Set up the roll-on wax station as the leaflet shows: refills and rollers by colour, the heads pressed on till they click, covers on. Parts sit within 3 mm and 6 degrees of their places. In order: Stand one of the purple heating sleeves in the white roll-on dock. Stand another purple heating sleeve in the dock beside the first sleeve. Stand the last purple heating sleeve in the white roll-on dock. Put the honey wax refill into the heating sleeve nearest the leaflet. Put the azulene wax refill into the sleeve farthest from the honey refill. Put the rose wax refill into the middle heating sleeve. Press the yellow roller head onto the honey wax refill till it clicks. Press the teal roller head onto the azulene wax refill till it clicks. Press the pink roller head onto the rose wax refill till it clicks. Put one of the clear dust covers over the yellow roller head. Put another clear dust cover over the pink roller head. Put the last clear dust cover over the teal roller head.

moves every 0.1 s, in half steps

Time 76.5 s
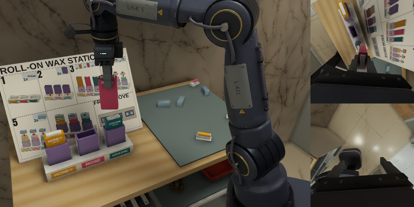C532 R711588425500600500596500472110e692532349 L466589413500600500490500599023e537531380

L454496458500464500500
L456502456500462500500
L456512458500462502500
L458528460500468502500
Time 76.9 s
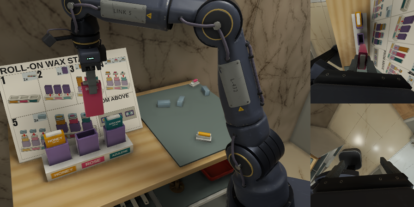C532 R711588425500600500596500472110e692532349 L458589405500600500466500594023e532534386

L462542466500474500500e471516515
L475546477500484500500
L489538489
L500522496
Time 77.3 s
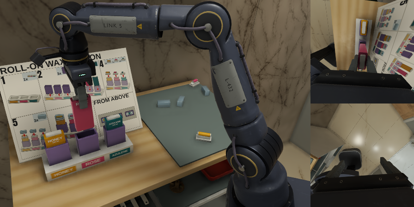C532 R711588425500600500596500472110e692532349 L451599400500600500452500588023e528537388

L502506496
hold
L502498498500498500500
hold
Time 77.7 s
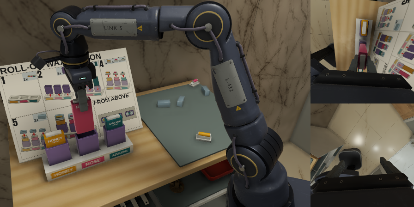C532 R711588425500600500596500472110e692532349 L451600400500600500452500588023e528537388

hold
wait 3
L500508498500502500500
L502518498
L502524500500502500500
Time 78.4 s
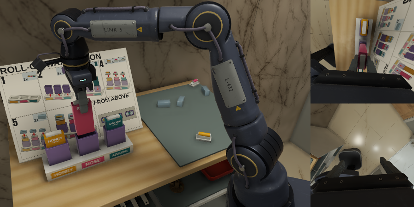C532 R711588425500600500596500472110e692532349 L451602400500600500452500588023e528537388

L500522500
L500522498
L502522498
L502512498
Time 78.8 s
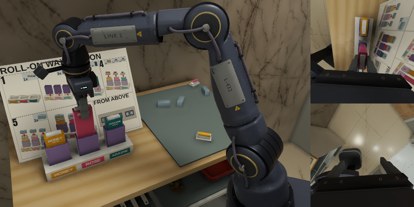C532 R711588425500600500596500472110e692532349 L451608400500600500452500588023e527537389

hold
hold
hold
L502520498
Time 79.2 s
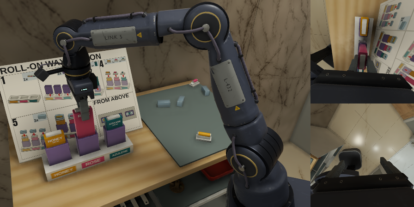C532 R711588425500600500596500472110e692532349 L451608400500600500452500588023e527537389

L502544498
L500556498
L500554496
L502542498
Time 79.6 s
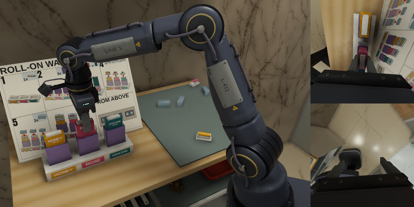C532 R711588425500600500596500472110e692532349 L451620400500600500452500588023e525539391

L502526498500500500521
hold
L500502498
hold
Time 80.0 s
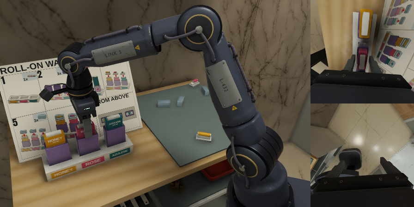C532 R711588425500600500596500472110e692532349 L451623400500600500452500588044e525539392

hold
hold
L502494498
L504476498
L510454499
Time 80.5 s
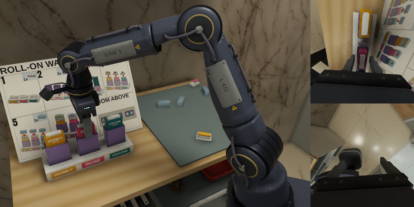C532 R711588425500600500596500472110e692532349 L451622400500600500452500588044e525539391

L534436506500502500500
L563432513500506500500
L589456520500514500500
L601488525500522500500
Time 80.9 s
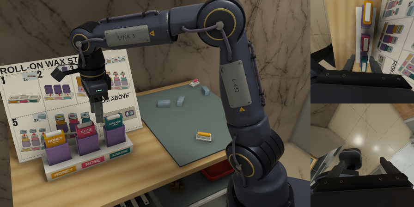C532 R711588425500600500596500472110e692532349 L462609403500600500457500590044e535532382

L609510527500526500500
L609520527500526498500
L611526526500526498500
L607526525500524498500
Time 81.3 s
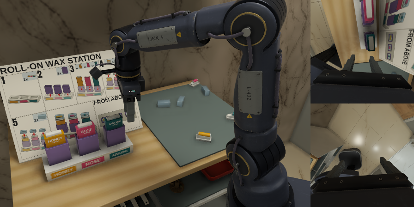C532 R711588425500600500596500472110e692532349 L482612408500600500472500596044e546528366

L609526527502526500500
L609526527502526500500
L607526527500526498500
L607526527500526498500
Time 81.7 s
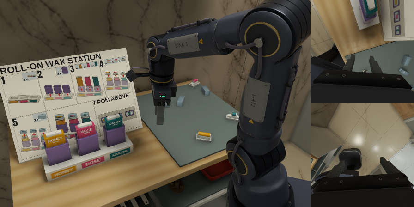C532 R711588425500600500596500472110e692532349 L505618413499600500491500600044e550529355

L609526527500526498500
L607526525500526498500
L603530525500524498500
L601538525502524498500
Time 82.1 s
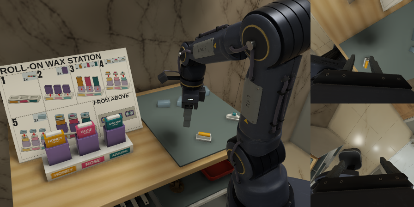C532 R711588425500600500596500472110e692532349 L528624419500600499510501600044e549529353

L583542520502518498500
L563544515500512498500
L539538510
L520530505
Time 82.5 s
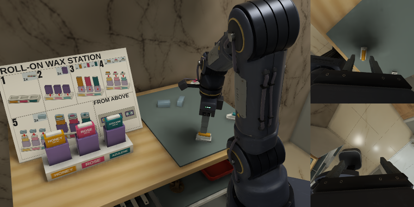C532 R711588425500600500596500472110e692532349 L544633422500600499521501598044e544529359

L508520502
L502512500
hold
hold
